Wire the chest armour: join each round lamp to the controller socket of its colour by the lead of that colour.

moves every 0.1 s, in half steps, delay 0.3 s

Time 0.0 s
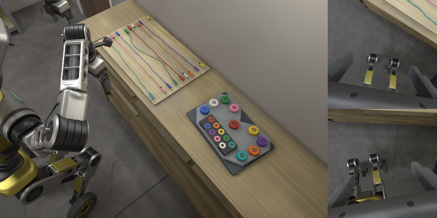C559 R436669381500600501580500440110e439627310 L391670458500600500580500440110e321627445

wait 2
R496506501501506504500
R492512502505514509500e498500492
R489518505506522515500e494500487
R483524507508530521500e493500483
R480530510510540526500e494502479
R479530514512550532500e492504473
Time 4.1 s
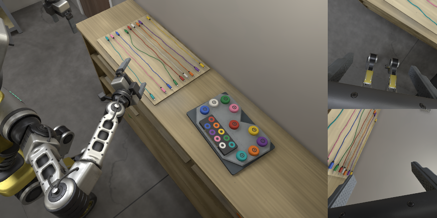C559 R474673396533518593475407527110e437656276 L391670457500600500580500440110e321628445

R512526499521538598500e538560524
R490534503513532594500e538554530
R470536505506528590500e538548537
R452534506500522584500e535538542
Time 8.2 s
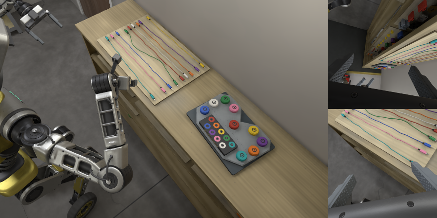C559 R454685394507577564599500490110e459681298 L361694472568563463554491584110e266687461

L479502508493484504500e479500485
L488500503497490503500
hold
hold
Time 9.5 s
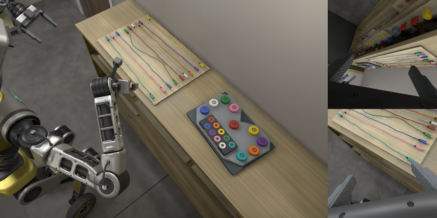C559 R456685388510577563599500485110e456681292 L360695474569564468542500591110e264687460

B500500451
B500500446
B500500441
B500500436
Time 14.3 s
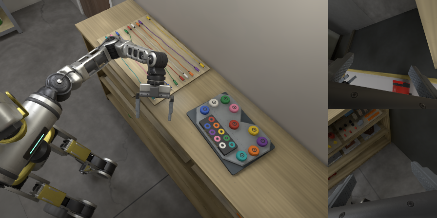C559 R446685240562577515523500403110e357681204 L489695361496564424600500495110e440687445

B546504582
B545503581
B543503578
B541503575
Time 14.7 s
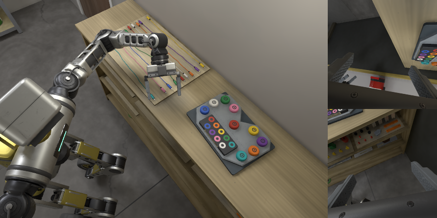C559 R486685258557577530547500412110e409681201 L499695386515564425598500520110e430687456

B539503570
B536502565
B532502559
B529501552
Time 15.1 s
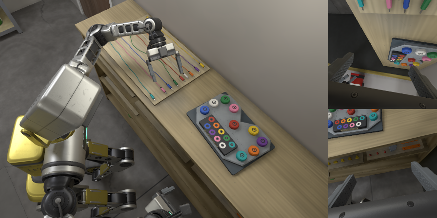C559 R518685283548577542566500425110e455681210 L502695411532564430591500541110e419687463

B525501545
R499500498 L501500498 B520501537
B516500529
R498498499500502500500 B511500520
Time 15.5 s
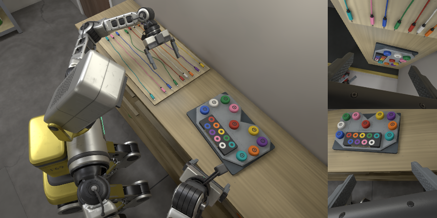C559 R537685305541577549577500436110e487681223 L500695428542564436583500556110e410687466

R499500498 B506500511
hold
R499500498
L502500499
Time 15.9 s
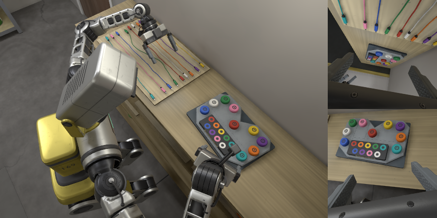C559 R543685315538577551580500441110e499681229 L499695435546564439579500561110e407687467

L502500499
hold
hold
B500500497
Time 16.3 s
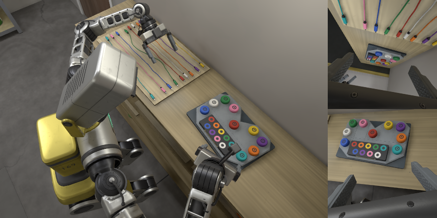C559 R543685314538577552580500440110e498681229 L499695435546565439579500561110e407687467

B500500490
B500500484
B500500487
hold
hold
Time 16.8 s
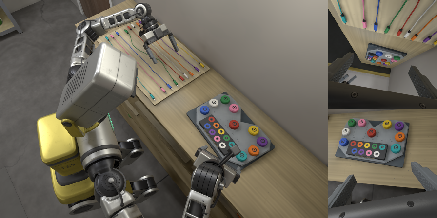C559 R543685311540577550579500438110e495681227 L501695433545564438581500559110e410687467

hold
hold
R514500492500498500460 L507518502500500500460
R532498480501496502460 L516536506500500500460
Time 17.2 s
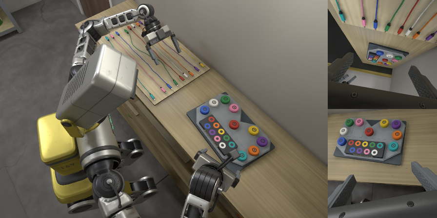C559 R542685310540577550578500438110e494681227 L502695432544565438581500558110e411687468

R545498470501486510460 L529556508498498499460
R551498466503478516500 L538568510498496499460
R551500466503476518500 L534572509505498503464
R545502468501478516460 L520566504512500507500
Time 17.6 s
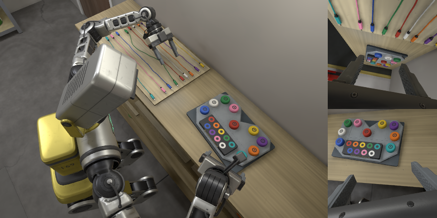C559 R548685306535578552581503442110e495681227 L506702433545564437581500558059e412689467

R532506476500486508460 L512548497510500505500
R523512485501496502464 L510530491505500503500
R510508493500500500500 L506514492
R503504497
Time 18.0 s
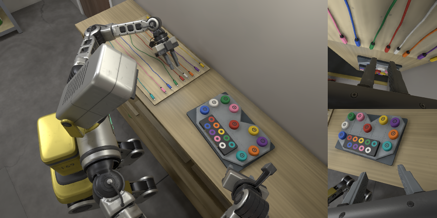C559 R557685300518580558588513455030e501683232 L511715434543568441581500559023e417693467

hold
hold
hold
hold
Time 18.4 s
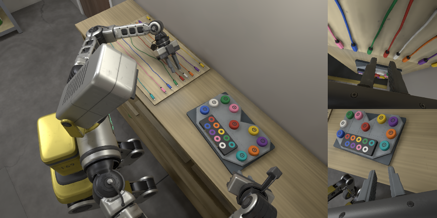C559 R559687299517580558588513455023e501683232 L512717433543569442581500559023e418694467

L510502491500498500500
L519508480500496500500
L528514473500496500500
L528518473500496500500
L520520482500496500500
L508520493
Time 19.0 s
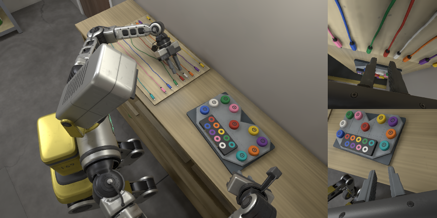C559 R559687299518580558588513455023e501683232 L514718430544569442580500560023e421696466

L502512499500498500500
hold
hold
hold
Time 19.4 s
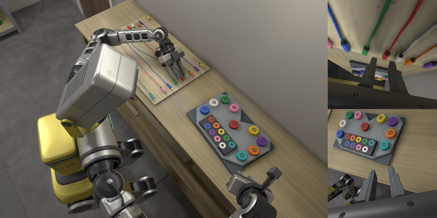C559 R559686299518580558588513455023e501683232 L518722427545569443578500562023e423697466

L500502500
L500506500
L500508500
L500510500
L500510500
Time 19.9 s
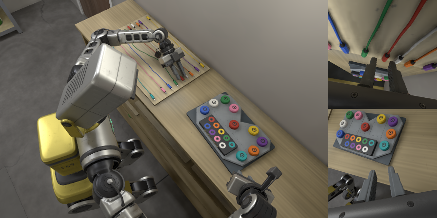C559 R559686299518580558588513455023e501683232 L518723427545569444578500562023e422698466

L500510500
L500508500
L500508500
L500510500
